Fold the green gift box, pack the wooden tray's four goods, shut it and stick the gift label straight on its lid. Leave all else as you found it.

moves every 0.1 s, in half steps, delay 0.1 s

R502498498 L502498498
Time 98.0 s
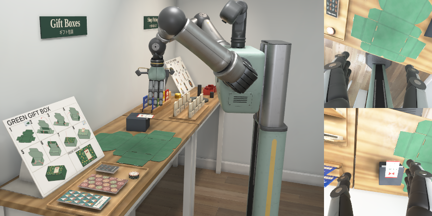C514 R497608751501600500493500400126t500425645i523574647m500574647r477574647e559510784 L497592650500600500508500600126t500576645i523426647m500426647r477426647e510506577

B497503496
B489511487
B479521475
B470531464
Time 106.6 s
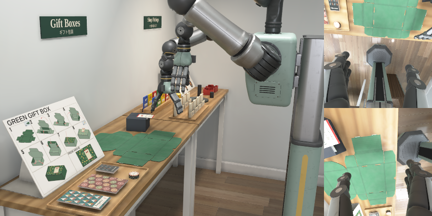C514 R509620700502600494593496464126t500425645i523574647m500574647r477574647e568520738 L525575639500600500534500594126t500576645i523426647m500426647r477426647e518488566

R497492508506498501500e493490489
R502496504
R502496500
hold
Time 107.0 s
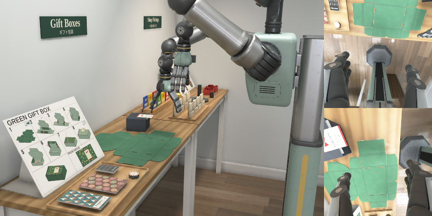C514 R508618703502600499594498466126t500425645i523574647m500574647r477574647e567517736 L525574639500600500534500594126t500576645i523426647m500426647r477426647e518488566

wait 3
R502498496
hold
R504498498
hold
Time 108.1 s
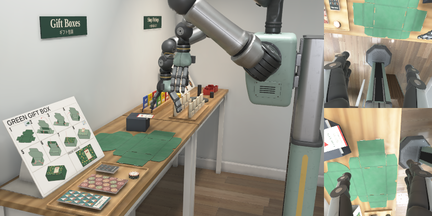C514 R508619703502600499594498466126t500425645i523574647m500574647r477574647e567518736 L523577639500600500529500596126t500576645i523426647m500426647r477426647e518488566

R498540498 L432582480500446500500
R500538498 L436582480500446500500
R502538498 L440582481500446502500
R502538500 L441582481500448502500
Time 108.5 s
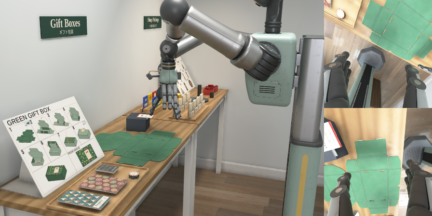C514 R508628703502600500594498466126t500425645i523574647m500574647r477574647e565523736 L508595635501600499488501599126t500576645i523426647m500426647r477426647e511499564

R502538500 L443584483500448502500
R502538500 L445586483498448502500
R502538500 L447586485498448502500
R502538500 L451590486500448502500
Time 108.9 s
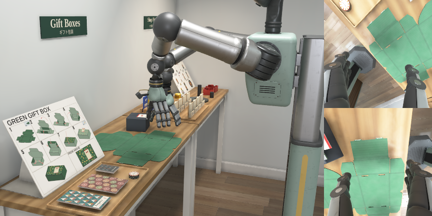C514 R508637703501600500594499466126t500425645i523574647m500574647r477574647e563528735 L495614632501600499451502587126t500576645i523426647m500426647r477426647e506513565

R502538498 L455592486500448502500
R502538498 L461594486500448502500
R502536500 L469594489500450502500
R502530498500498500500 L481578492500458502500
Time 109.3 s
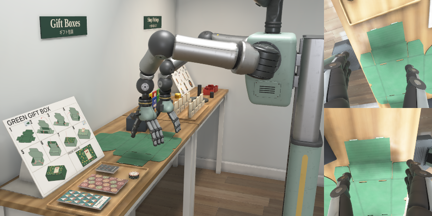C514 R508646703501600500594499466126t500425645i523574647m500574647r477574647e562534734 L484635629501600498420502560126t500576645i523426647m500426647r477426647e502528567

R500522500 L490560497500468500500
R502516500 L496544498502476500500
R502510500 L498530500502484502500
R502504500 L500516500500492502500
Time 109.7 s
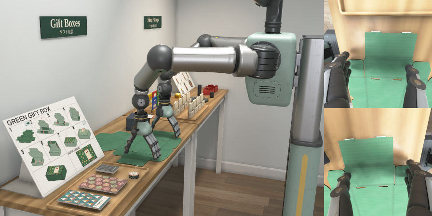C514 R507652703502600500594498467126t500425645i523574647m500574647r477574647e561537733 L481649628502600499407502538126t500576645i523426647m500426647r477426647e501539568

hold
hold
hold
R502498498
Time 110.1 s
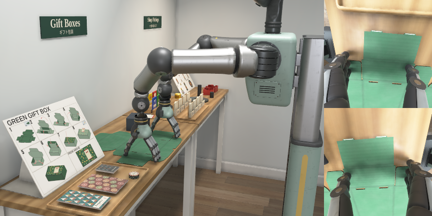C514 R508652703502600500594498467126t500425645i523574647m500574647r477574647e561538733 L481652629501600499406502534126t500576645i523426647m500426647r477426647e501541569

L502498498
L504496498
L504496496
hold
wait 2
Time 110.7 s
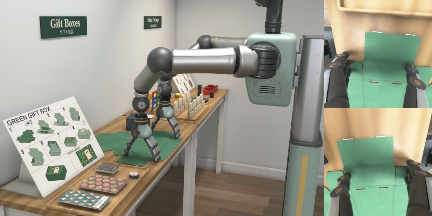C514 R508652703502600500594498467126t500425645i523574647m500574647r477574647e561538733 L481651628501600499406502534126t500576645i523426647m500426647r477426647e501540568

R502500500
R502502500 L502502500
R502504498
R502504498 L502504500
R502504500 L502504498
